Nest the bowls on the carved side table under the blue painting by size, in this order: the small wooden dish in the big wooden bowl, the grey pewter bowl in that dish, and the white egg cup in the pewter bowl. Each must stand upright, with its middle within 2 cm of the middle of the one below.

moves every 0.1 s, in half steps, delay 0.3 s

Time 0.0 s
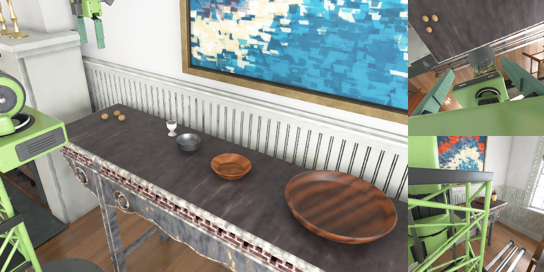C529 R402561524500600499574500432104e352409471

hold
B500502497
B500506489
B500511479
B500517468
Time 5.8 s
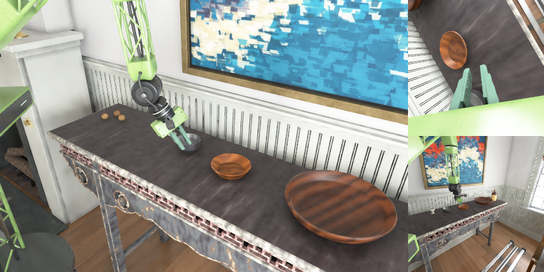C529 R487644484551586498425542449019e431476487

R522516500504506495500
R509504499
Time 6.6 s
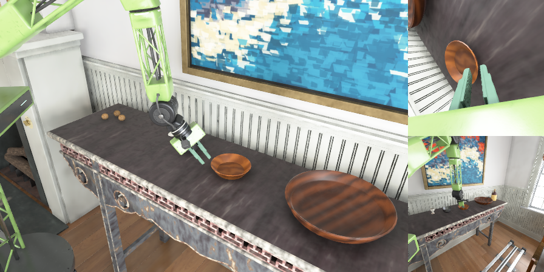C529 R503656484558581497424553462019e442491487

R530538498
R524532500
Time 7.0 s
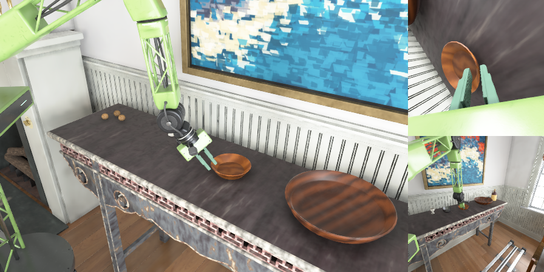C529 R509664484558582497424553462019e446499487

hold
hold
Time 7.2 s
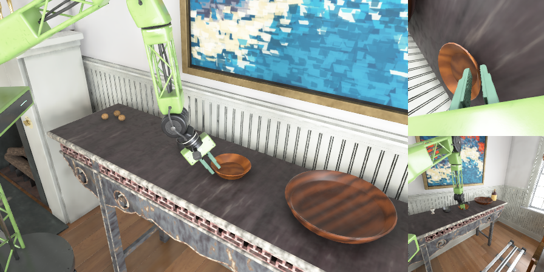C529 R512667484558582497424552462019e448503487

R500500500502500499481
hold
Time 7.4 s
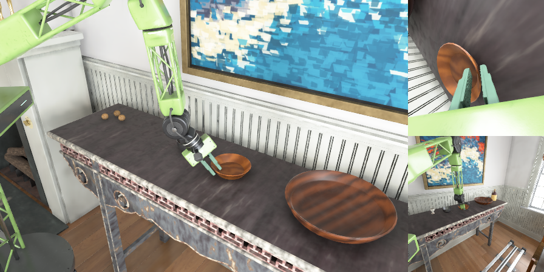C529 R512668484558581497424553462019e449504487

hold
hold
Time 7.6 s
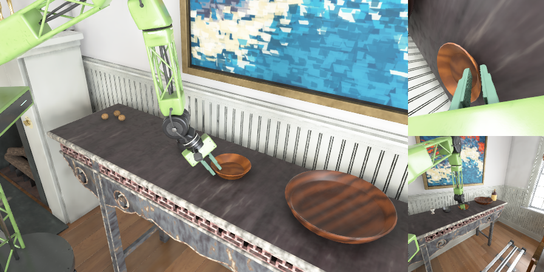C529 R512668484558581497424553462019e449504487

hold
hold
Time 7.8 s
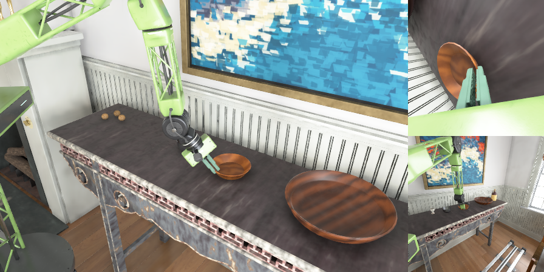C529 R512668484558581498424553462005e449504487

R500498500
R502482499
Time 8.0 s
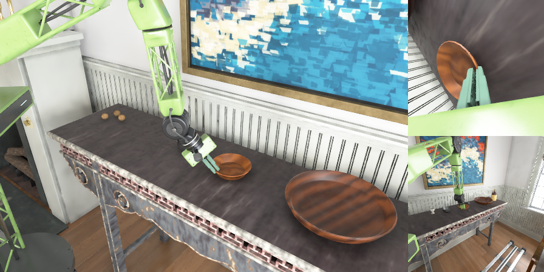C529 R512668484558581497424553462004e449504487

R505460497
R514434488
R528420478500502500500
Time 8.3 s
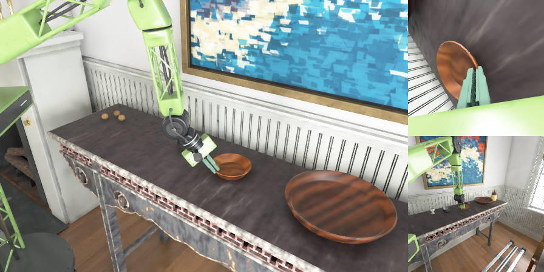C529 R512668484558581497424553462004e449504487

R551432462500504500500
R567454449500506500500
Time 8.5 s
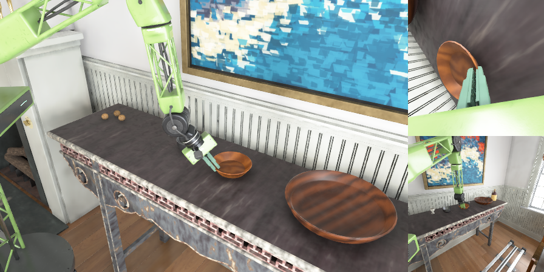C529 R513664484558581497424553462004e447501487

R580474440499506498500
R581480438500506497500
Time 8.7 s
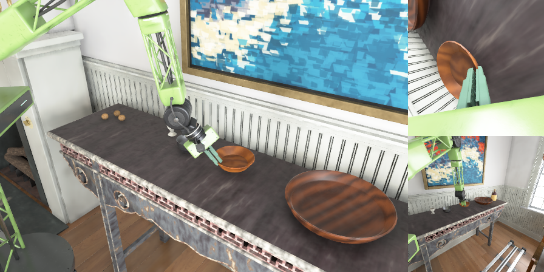C529 R516656481558581497424553462004e443494485

R581484438500506497500
R583484437499506498500
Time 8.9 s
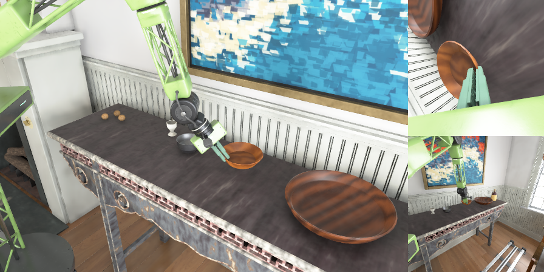C529 R521651478558582496423553463004e442492482

R583484440499506498500
R583484440500506500500
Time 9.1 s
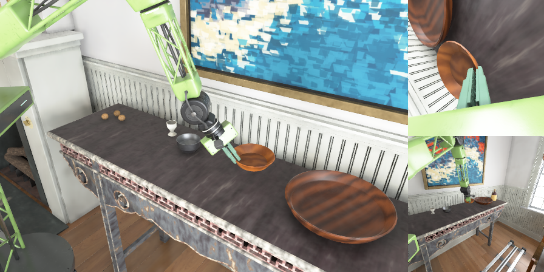C529 R532648470558581495422553466004e443494479

R583484437502506499500
R583488437500506497500
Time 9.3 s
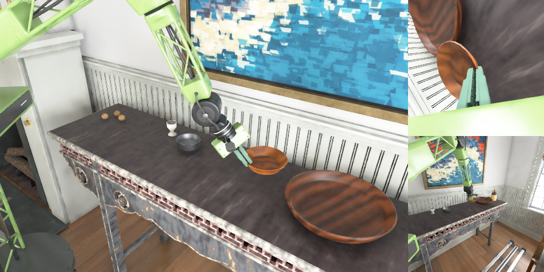C529 R540647463558581493422553467004e444497475

R583498437499504498500
R583506437499504498500
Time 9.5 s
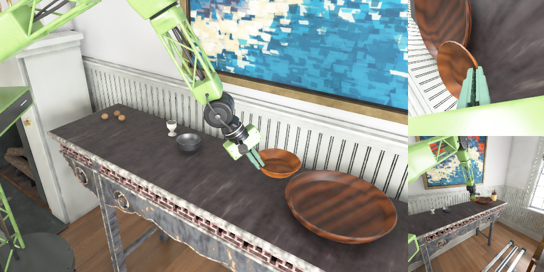C529 R549645456557582492421552469004e445500472

R581516438500504497500
R579528442500504497500
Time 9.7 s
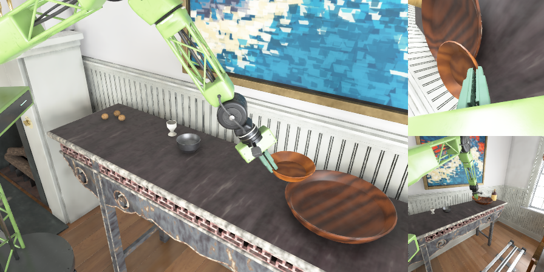C529 R558644450557582491420553471004e447505468

R574538446500504497500
R566544451
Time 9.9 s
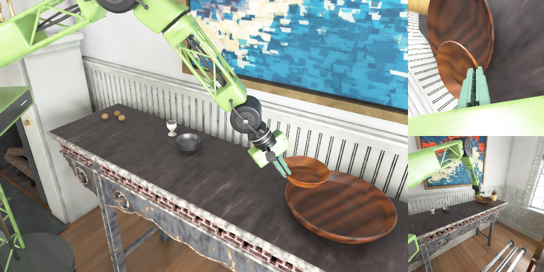C529 R567644443557582489419552472004e450512465

R550540463499502498500
R534530476499502498500
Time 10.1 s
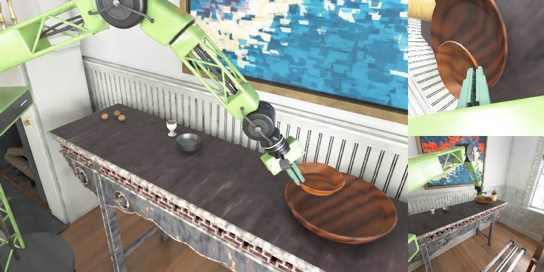C529 R576647437557582489419552473004e453521462

R518514490
hold
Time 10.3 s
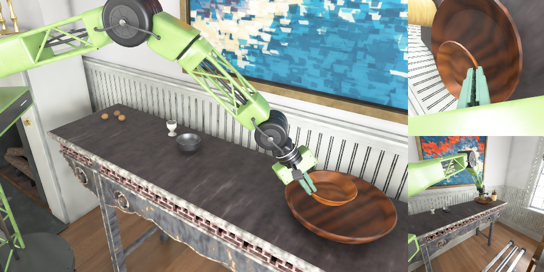C529 R583652431557582488419553474004e456532459

hold
hold
